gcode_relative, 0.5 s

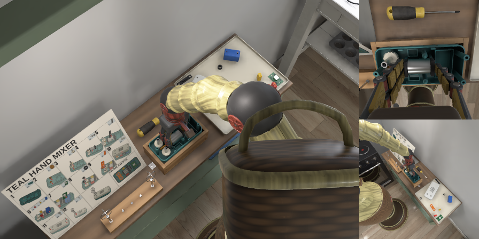R 475 185 123, 1 0 -100, 37 -93 0, 65. Base. Camera -38 339 1439, 39 -13 -91, -33 -94 -1

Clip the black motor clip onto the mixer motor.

G91 G1 X-0.8 Y-0.2 Z17.8 A-0.1 B0.0 C0.0 S80.5
